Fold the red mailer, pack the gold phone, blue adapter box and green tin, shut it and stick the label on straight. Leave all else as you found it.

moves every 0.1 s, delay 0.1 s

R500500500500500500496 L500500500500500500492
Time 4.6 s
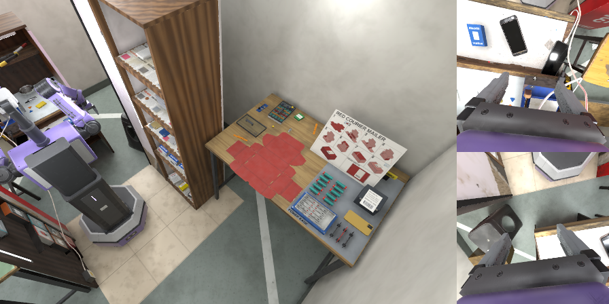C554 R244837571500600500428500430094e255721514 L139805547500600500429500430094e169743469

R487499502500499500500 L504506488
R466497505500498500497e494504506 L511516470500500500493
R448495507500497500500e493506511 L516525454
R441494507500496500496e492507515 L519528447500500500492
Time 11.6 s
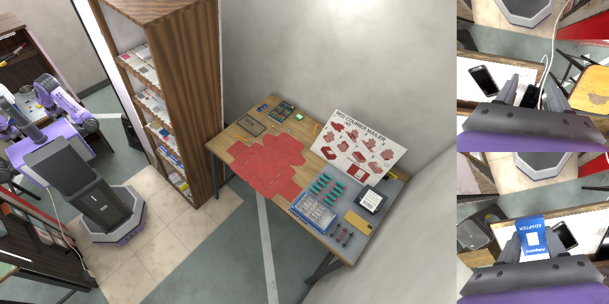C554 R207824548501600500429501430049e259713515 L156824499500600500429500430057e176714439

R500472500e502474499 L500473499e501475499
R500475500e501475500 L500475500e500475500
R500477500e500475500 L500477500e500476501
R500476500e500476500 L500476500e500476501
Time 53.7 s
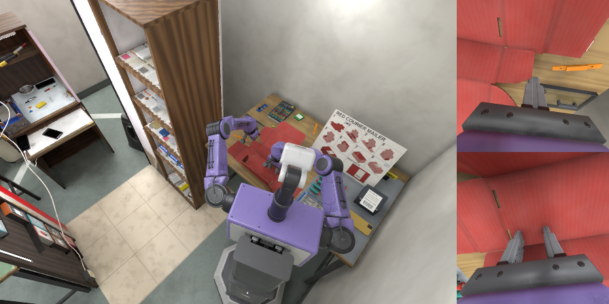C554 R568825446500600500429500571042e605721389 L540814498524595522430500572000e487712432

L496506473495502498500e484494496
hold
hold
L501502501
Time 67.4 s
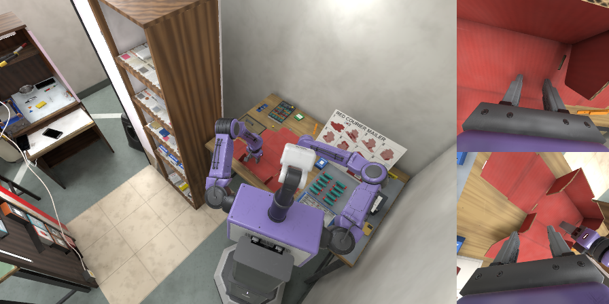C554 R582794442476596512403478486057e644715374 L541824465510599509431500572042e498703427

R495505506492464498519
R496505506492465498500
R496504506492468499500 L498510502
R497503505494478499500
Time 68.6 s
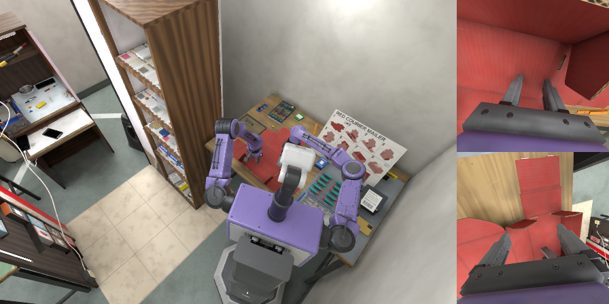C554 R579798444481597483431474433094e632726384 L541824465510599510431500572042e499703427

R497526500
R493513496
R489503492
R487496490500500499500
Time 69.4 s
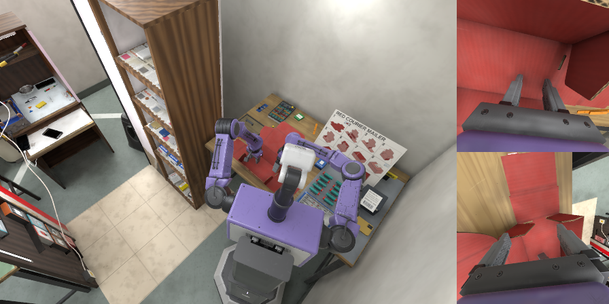C554 R573804438483598486428478434094e632727384 L541824465510599510431500572042e498703427

R485506489504500496500
R486508489505500494500
R487510490505500494500
R490511493504500494500
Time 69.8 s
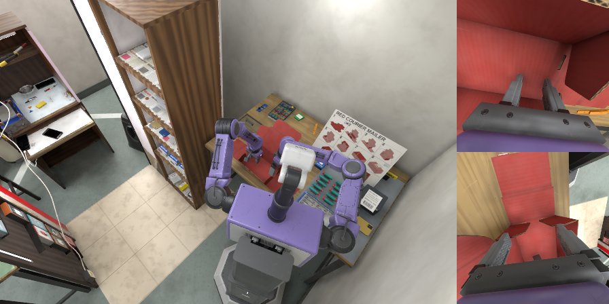C554 R568805434490599492427488433094e631723384 L541824465510599510431500572042e498703427

R494512497503500496497
R498512501502500497500
R500512503500499499487
R501512504499499500500
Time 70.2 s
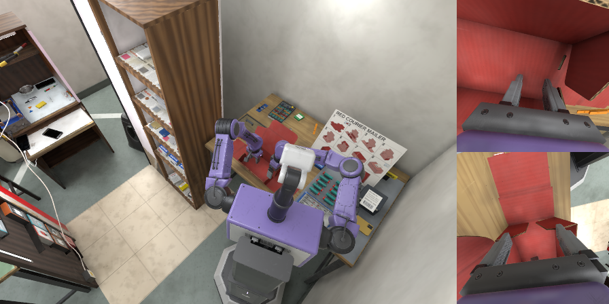C554 R566807432496600498426496432080e628720384 L541824465510599510431500572042e498703427

R502513505500500499490
R503514505501500498500
R502513505502500497490
R502514505502500497500
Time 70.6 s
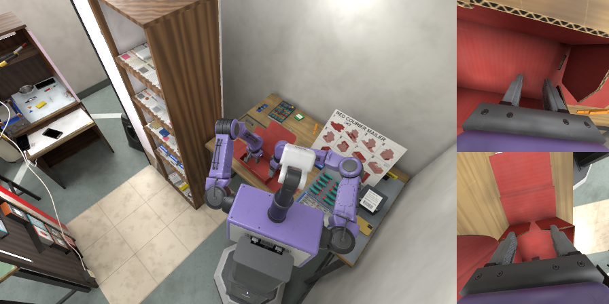C554 R567807433498600499426498432059e627720384 L541824465510599510431500572042e498703427

R501512504502500497492
R500512503
L498508502
L499499500500501500500
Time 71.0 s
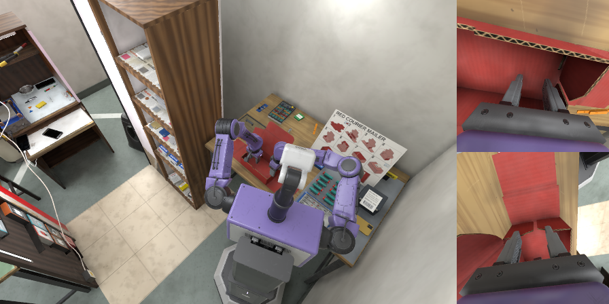C554 R567808433501600502426502432050e626719385 L541824465510599510431500572042e498703427

L500488499
L498473499499502501500
L496461501498501503500
L491456504496501504500
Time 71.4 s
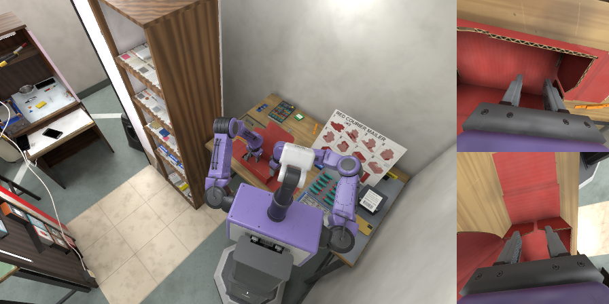C554 R567808434501600502426502432050e626719385 L540816465509599509432499573042e496698424

L486456508495500505503e476484490
L478466516494500506500
L473479521493500506500
L478492518495500505500
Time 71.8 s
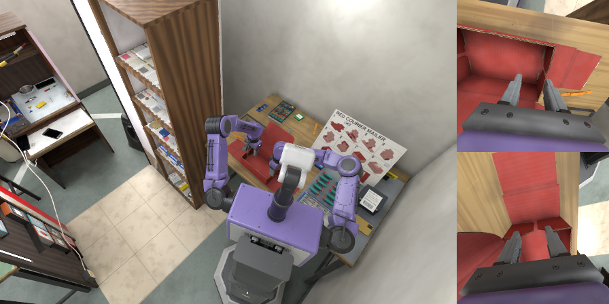C554 R567808434501600502426502432050e626719385 L535803468503600504432499573045e489694421

L488498511497500503500
hold
L499501502
hold
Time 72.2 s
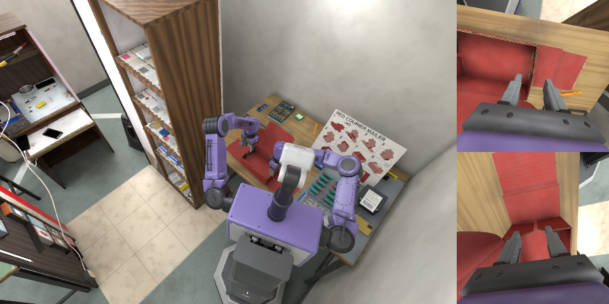C554 R567808434501600502426502432050e626719385 L530802471500600500432500573045e487695422

hold
L500513502
L500524502
L500533501
L500534502
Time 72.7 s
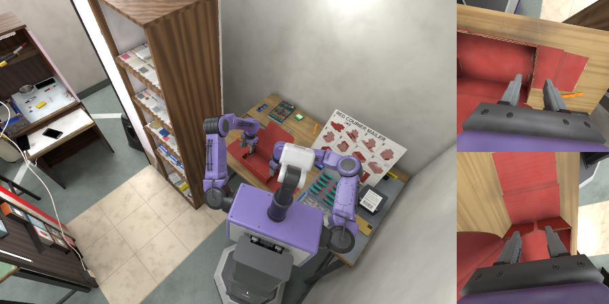C554 R567808434501600502426502432050e626719385 L530807471500600500432500573045e489698425

L500534501
L500532501
L501523500
L502513500500500500477
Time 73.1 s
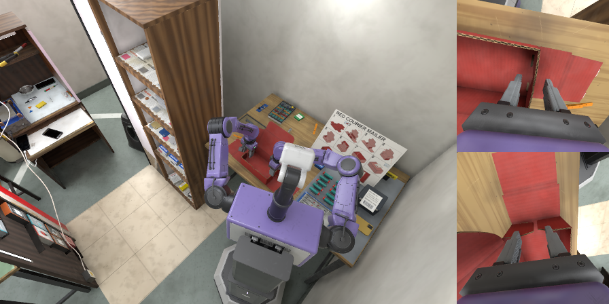C554 R567808434501600502426502432050e626719385 L530817471500600500432500573045e491703428

hold
hold
hold
L500501501500500500478
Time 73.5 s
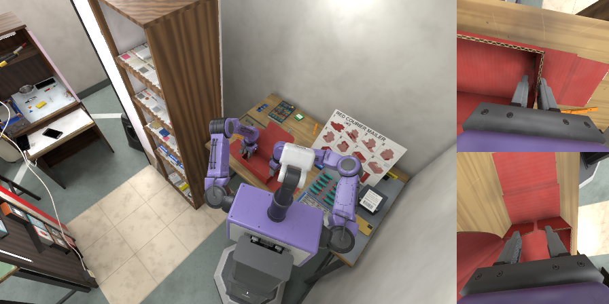C554 R567808434501600502426502432050e626719385 L531820471500600500432500573022e492705428

hold
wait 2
R500508500
R499499498e503502500 L501503501
R499489495498501501491 L501505501
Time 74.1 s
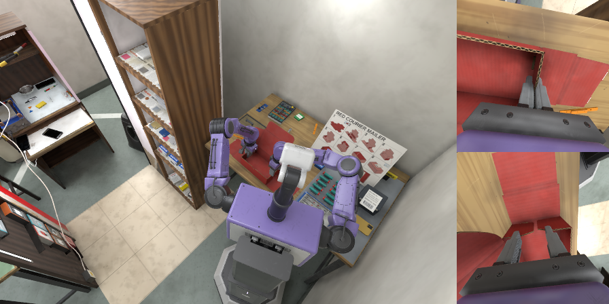C554 R567808434501600502426502432050e626719385 L531820471500600500432500573006e492704428

R502483491499509502500 L500506501
R508482488499518501485 L500506501499500499500
R514488484499528500500
R517492482499533500485e511478486
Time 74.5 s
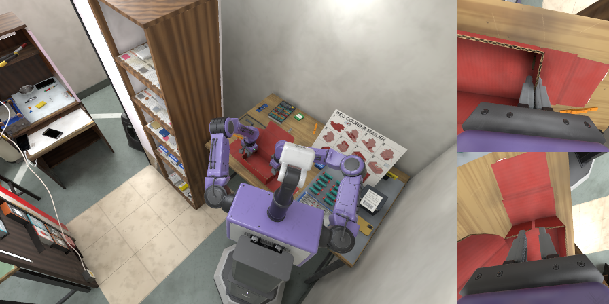C554 R568803431500600501420501440025e628715383 L531820471500600500432500573006e492705428

R519495481500536500500e512478484 L500506501499500499500
R520496481500537500490e512478483 L500506501498500498500
R521499480500537500500e509478483
R521502479499537500500e508479483 L500506501498500498500
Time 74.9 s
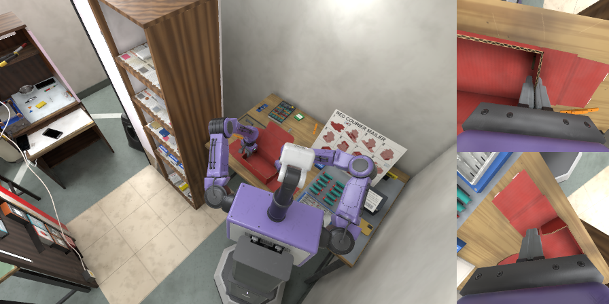C554 R574801423500600501402501479000e632707377 L531820471501600499432501573006e491705429

R523510477499536500500e508482484 L500506501498500498500
R525516475499536501500e507485486 L500506501498500498500
R526520474500535500500e506487487 L500506501498500498500
R526521473500535500500 L500506501498500498500
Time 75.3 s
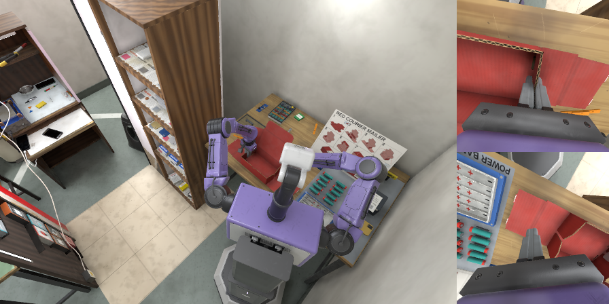C554 R582803415500600501403500525000e635700371 L530820471503600497432504573006e489706429

R526521473499535500500 L500506501498500498500
R525521475499533500500 L500506501498500498500
R519524482499524500500e497497500
R511528490500514500500e495505508 L501506500498500499500
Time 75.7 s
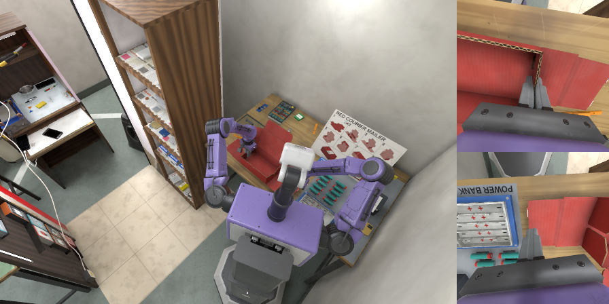C554 R592811404500600500423500564000e636695367 L530820471505600495432507573006e488707430

R505531496500506500500e493513515
R502530499
R500521501
hold
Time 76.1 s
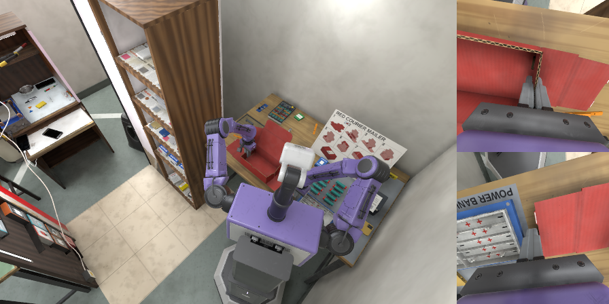C554 R595822401500600500432500574000e633699372 L530820471506600494433508573006e487707430

hold
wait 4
R501500501
hold
hold
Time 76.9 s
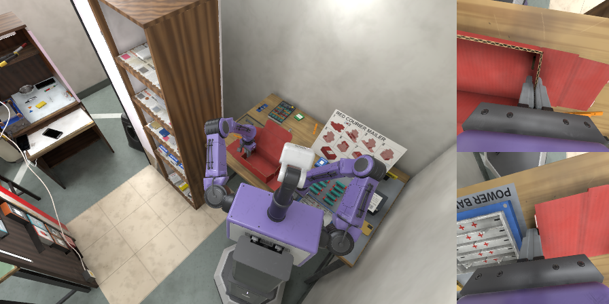C554 R594823401500600501432500573000e633699372 L530820471506600494433508573006e487707430

hold
R495500506500500501500
R491498511501500502500
R491491511503500503500
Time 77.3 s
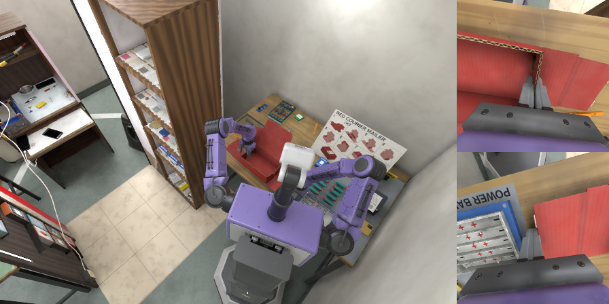C554 R593823402500600501432499573000e632700373 L530820471506600494432508573006e487707430

R493484510505500504500
R493477509506500505500e512488484 L499506500500500500500
R491473510506500506500 L499506500501500501500
R488471514506500506500 L499506500501500502500
